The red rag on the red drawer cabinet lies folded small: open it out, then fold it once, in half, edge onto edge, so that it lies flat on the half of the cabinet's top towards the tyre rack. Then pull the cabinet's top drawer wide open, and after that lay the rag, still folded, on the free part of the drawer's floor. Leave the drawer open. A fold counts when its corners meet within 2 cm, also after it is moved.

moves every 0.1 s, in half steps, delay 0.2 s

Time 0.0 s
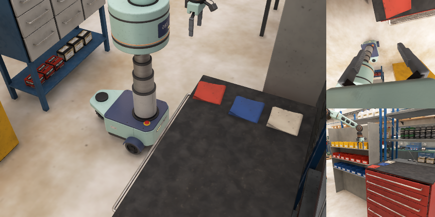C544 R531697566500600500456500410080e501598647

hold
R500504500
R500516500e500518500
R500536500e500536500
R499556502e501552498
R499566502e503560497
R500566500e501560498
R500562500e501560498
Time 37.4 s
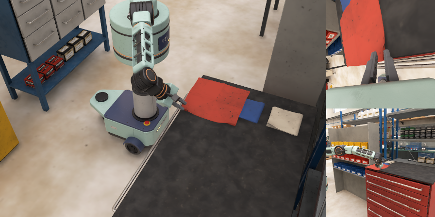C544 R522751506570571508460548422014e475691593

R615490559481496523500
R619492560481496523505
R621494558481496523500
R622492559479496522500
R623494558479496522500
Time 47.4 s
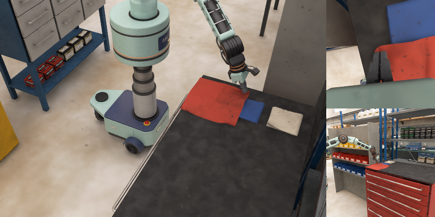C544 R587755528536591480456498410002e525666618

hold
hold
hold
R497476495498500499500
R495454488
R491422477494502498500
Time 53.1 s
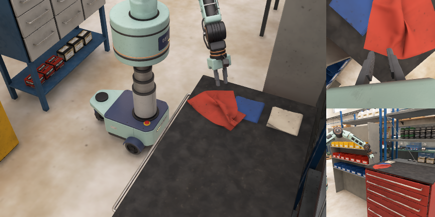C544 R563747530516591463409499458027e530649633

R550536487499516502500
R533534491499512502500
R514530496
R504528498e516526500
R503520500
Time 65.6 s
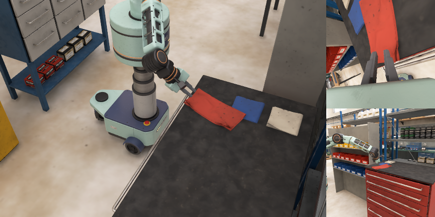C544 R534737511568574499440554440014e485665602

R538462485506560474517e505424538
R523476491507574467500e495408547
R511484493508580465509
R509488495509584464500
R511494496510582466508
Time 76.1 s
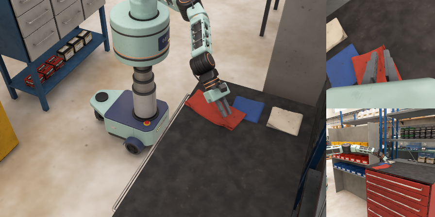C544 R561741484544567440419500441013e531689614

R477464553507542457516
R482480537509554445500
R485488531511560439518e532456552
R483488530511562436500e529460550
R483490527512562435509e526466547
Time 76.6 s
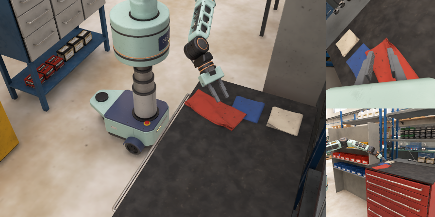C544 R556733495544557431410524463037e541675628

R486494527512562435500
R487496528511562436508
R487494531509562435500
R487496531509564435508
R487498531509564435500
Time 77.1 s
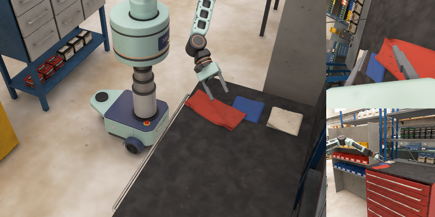C544 R553732500535545418423563502054e546669636

R485498531511564436508e533498551
R482500532511562436500e541514554
R483498530511560436507e544524554
R487498528508558440500e537522549
R490496525508552447503e528514541
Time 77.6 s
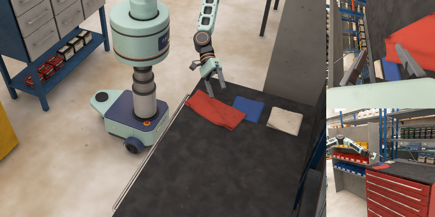C544 R551732506517540410463587532077e552668646

R492498519506540458500e519508531
R494498513504528473500e512506520
Re507504511
hold
hold
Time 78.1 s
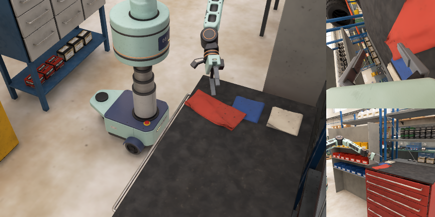C544 R549731510504541409496591541080e556670651

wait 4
R502500501
R504500501
hold
hold
R500498500
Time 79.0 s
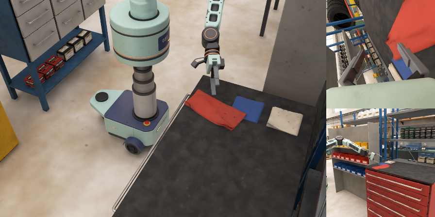C544 R550731510503541409498591541080e557671652

hold
hold
hold
R499520502496504499500
R496538502493510499500
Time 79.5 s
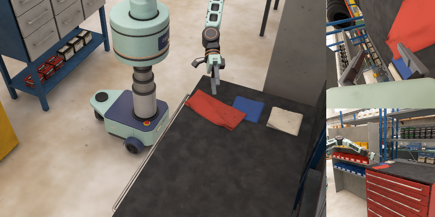C544 R550731510504541409498591541080e557671652

R495550503493510499500e537596518
R496550502494510501500e531592515
R497542500e523574513
R499536502
R500524503
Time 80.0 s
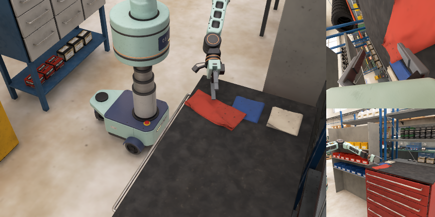C544 R549738510499538407501593538080e561682654

R499514502498500499500
R499504502
hold
hold
R490502481500498500500
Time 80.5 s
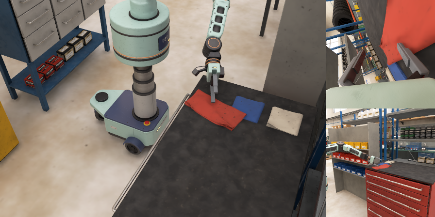C544 R549742511498537407501593537079e563690655

R479502457497496500500e488530464
R463500425496494499500e478558438
R450500404493492499500e470588421
R446500393493490499500e459590409
R441500386493488499500
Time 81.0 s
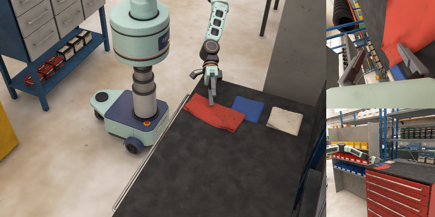C544 R546742502501535406501594535079e561696648

R438500384493488499500
R442502382493488499500
R443500383492488501500
R441500384490488500500
R442500382490486500500
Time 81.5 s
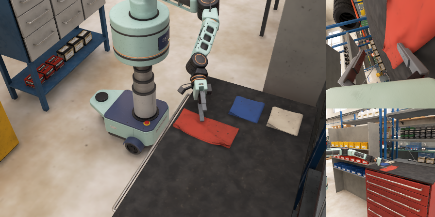C544 R535741482507531405499595531079e551706633

R441500384491486498500
R439500385493488499500
R437500388493490499500
R445500403493490499500
R454500423493492499500
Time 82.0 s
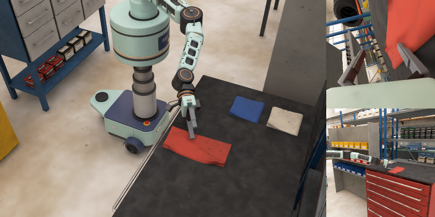C544 R523741458515525404497597525079e524714609

R473500451
R486500476
hold
hold
hold
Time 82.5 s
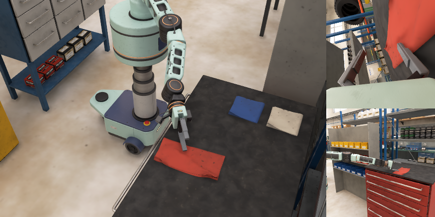C544 R518741448518522404496598522079e505715599

hold
R494482511502498501500
R488466524503496503491
R470466553512482507500
R452476580521468512481e566444526
R433498600528456516500
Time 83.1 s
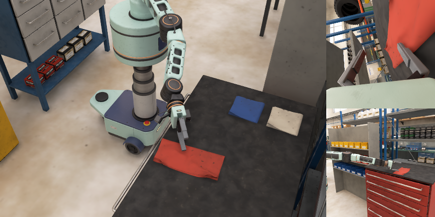C544 R517740449519523404496597522080e508714600

R425510612533450517479
R426518618534448518500
R428520619534448518490
R429524618534446518500e456426482
R433534613536446519496e447440480
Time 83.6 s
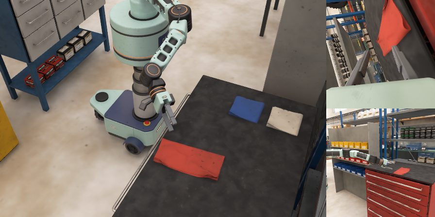C544 R506738466539540417479592534052e517705604

R449554603533444520500e439470473
R459576593529444524500e447514477
R475600578524444525500e447540477
R488614565519446524496e451556478
R495604550518456520500e456558482
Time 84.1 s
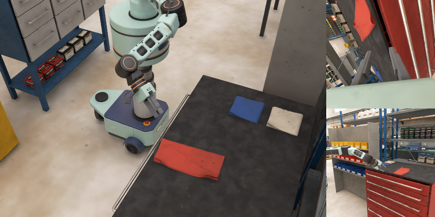C544 R495746487557561445455579541038e509697600

R499584536513466516500
R502552523508478509500
hold
R501508506
hold
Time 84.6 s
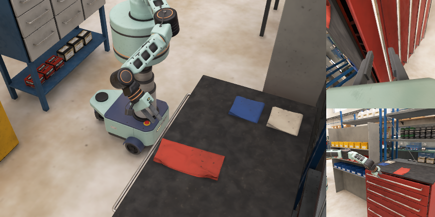C544 R494764496560573469435568533034e501707597

hold
hold
R509512495
R520526491500500500497
R530542486
R537548484
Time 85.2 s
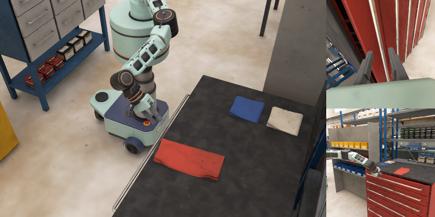C544 R495767496561574471434567532034e500708597

R536546485
R533540486500500500488
R525530489
R516522493500500500491
R511514493
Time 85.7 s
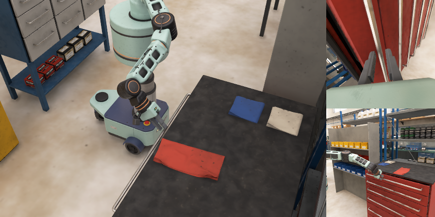C544 R501775494561574471433567532021e499712597

R505516497500500500487
hold
hold
hold
hold
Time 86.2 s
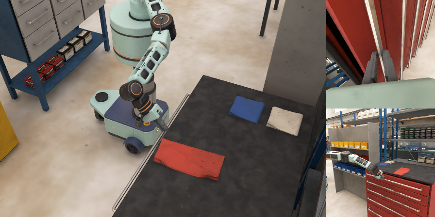C544 R503776493561573471434568532012e498713597

hold
R484514507e503512503
R462514518
R427514535
R390514552502502504500e502500501
R359514567e491502495
R355514569e482506493
R359512567e472506493
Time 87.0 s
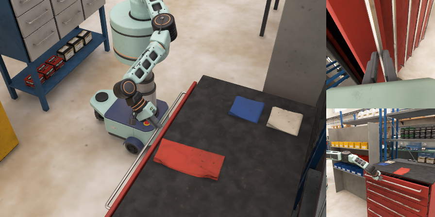C544 R491776499562573470434569531012e499713597

R355512569e464508491
R353512571e456508490
R353512571e449510489
R353512571e435498485
R353512571e429484485
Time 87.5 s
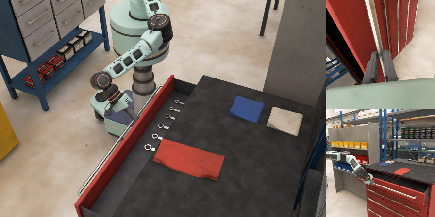C544 R465776511561573470434568531012e492713595

R352510572e415462484
R355510572e408452486
R360510569e401450488
R370510564
R394510553
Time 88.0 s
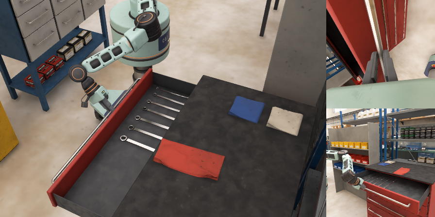C544 R439776524561573470434568531012e477706593

R420510540
R451510525
Re479496501
hold
hold
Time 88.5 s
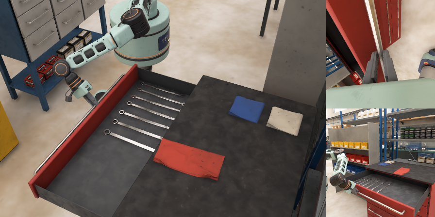C544 R425776531561573470434568532012e467704593

hold
hold
R493506505502500501510
R489502507502500501520
R488500508e489482501
R484494510
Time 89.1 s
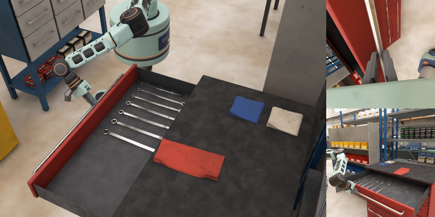C544 R425776531561574470434568532012e466703593

R476476514e476454504
R471452513e471448504
R475422508e472422508
R483394499e480410512
R503374484e499408514
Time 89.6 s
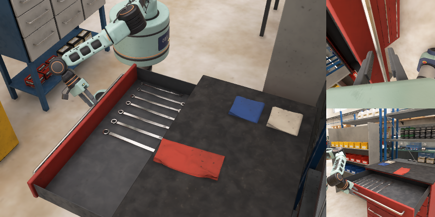C544 R421774533560574470433567532032e462698593

R519366471500502500503
R540376455498506499500
R558392439495510496505
R581420424492518494500e552454509
R595444413489524488508e563468508
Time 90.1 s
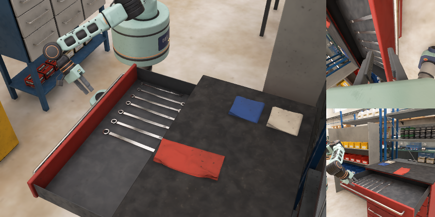C544 R421752530560574470434567533032e462681595

R605468408487530487500e573480506
R609480406486532486503e575484507
R609486406487532487500e575490507
R610488404486532489503
R610490404486532489500
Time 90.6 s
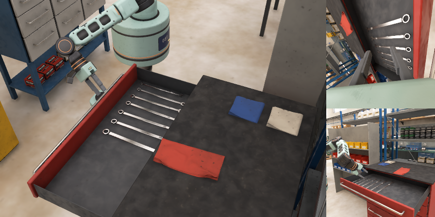C544 R441740512559567455445574538043e476674597

R610490404486532489504
R609490406486532489500e569504510
R609490406486532489503e568510509
R610492407485532487500e566514511
R612492406485532487503e562520510
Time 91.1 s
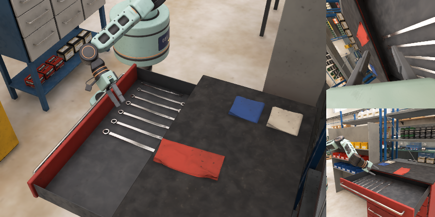C544 R459739495553559439458581541050e486673599

R610492407486532486500e558526509
R608490407487532487500
R603490413487530487500
R595492420488528490503
R573494436491522492500
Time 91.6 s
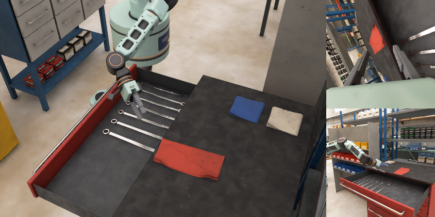C544 R481737477544549424473587541056e498677600

R550496455494516495500
R527498473494510498500
R513498487
hold
R503498500
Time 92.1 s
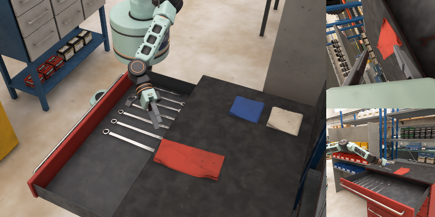C544 R495736464535542416484591539059e502682600

R502500501500500500500
hold
R501500498500502500500
R508502481496508499500
R517504457490518497500
R529510433483528496500
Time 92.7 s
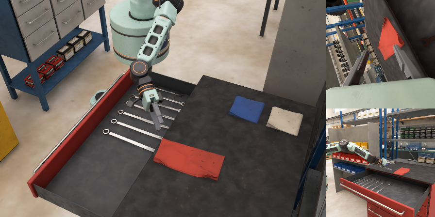C544 R495736464534541415484591538059e503683600

R533512419477536494500
R533514419477538494500
R529518428479534493500
R519524451485524496500
R512530473
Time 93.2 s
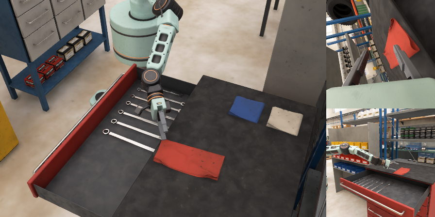C544 R500738452520531407492595530059e502694598

R502532488
R503534497498502499500
R489526504
R469512513
R456506518
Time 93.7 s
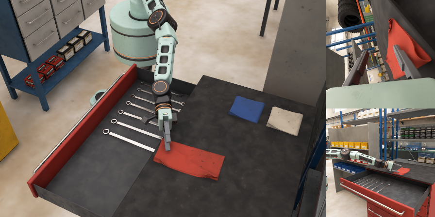C544 R502743446510525404497597525059e496708596

R451504519
R460504514
R471504510
hold
hold
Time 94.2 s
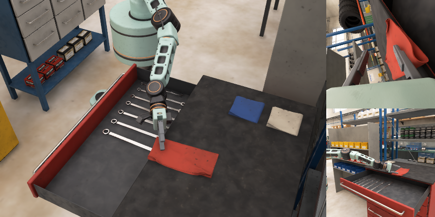C544 R496744448510524404498597524058e501706597

hold
hold
R498484499
R496464502500498500500
R482452519500490500500e518454507
R468454541500480500500e525446510
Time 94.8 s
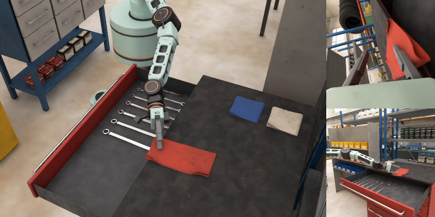C544 R495744449510524404497597524059e501705597

R449468565498470499500e522448511
R435488576498462499497e496448505
R440514570498464499497e471458494
R450540555497468500493e446472487
R474574528e434496479
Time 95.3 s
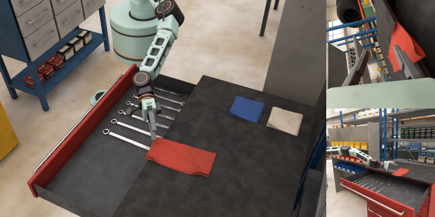C544 R489737456522524406494597523059e504696599

R491594505e427514479
R499592494e434528479
R502576491e444530483
R502548494e465518492
R501524498500498500497
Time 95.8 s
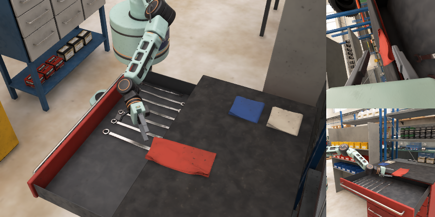C544 R483752462535523409491597521052e491696595

hold
hold
hold
hold
hold
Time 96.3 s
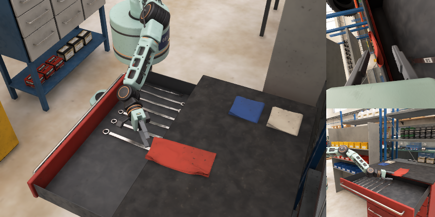C544 R483756461536523409491597521050e488697594

hold
R506498487
R512498473
R516496462500500500497
R518496456
R517496457
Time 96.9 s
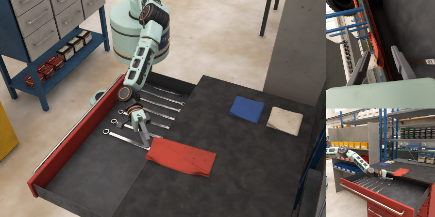C544 R484756459536523410491597521049e487699594

R516496459500502500485
R511498468
R508496478500504500486
R504498485
R505498488500504500487
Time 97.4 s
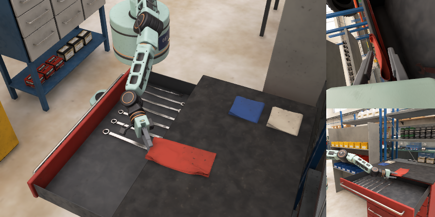C544 R487756451535523409491597521029e481708593

R505498488500504500500
R502498488499504502500
hold
R501498496
hold
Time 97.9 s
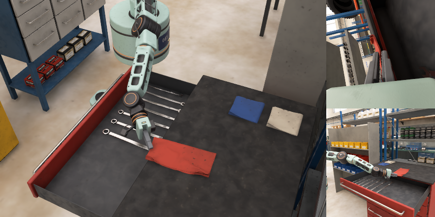C544 R488755448533523408491597521005e478713593

R500500500500500500495
R500500500
hold
hold
hold
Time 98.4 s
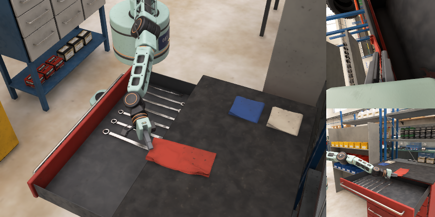C544 R488756448533523408491597521005e478714593

hold
R500496500500502500500
R497480500504510508500
R493462499510520516500
R492448501515528523500
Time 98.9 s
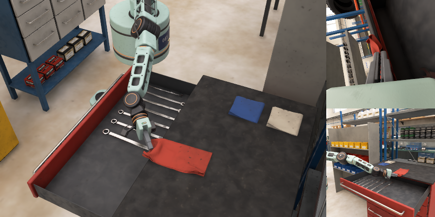C544 R488755448532523408491597521002e478714593

R489442501514530524500
R490456502510524519500
hold
hold
hold
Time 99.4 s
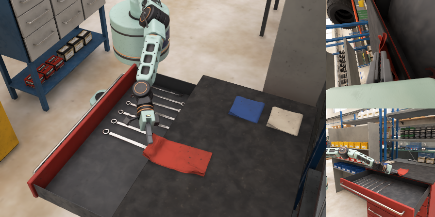C544 R487747448513533407483594531002e489699594

hold
R500498500
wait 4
R499476502506496508500
R499452502510492516500e495466503
R499420504515488528500e497450503
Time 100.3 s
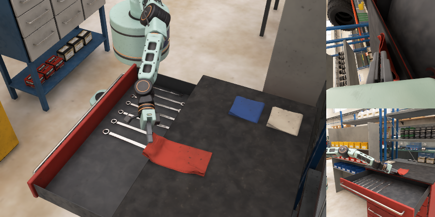C544 R487746448512534407483593531002e489699594

R495404509519486534500e503452505
R490390510519488534500e503454505
R485382511517490530500
R480370512513494521500
R476364514
